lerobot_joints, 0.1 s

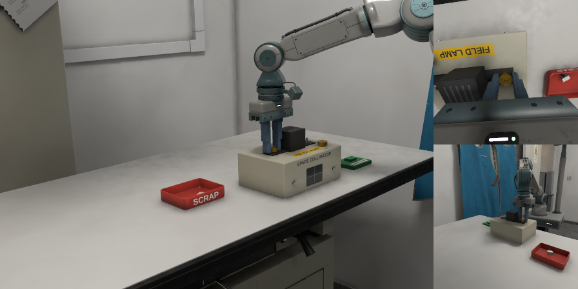R joints 15 40 39 78 -26 71 34, 639 84 111, 0 0 -100, 16 99 0, 25. Torso joints 398. Camera -75 1117 431, 64 -73 -24, -76 -65 -4
{"j1.pos": 15.2, "j2.pos": 40.3, "j3.pos": 38.8, "j4.pos": 78.2, "j5.pos": -25.5, "j6.pos": 70.5, "j7.pos": 34.4, "grip.pos": 23, "t1.pos": 398.4}

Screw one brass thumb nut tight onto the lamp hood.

{"j1.pos": 15.3, "j2.pos": 40.3, "j3.pos": 38.9, "j4.pos": 78.2, "j5.pos": -25.6, "j6.pos": 70.6, "j7.pos": 34.1, "grip.pos": 32, "t1.pos": 398.4}
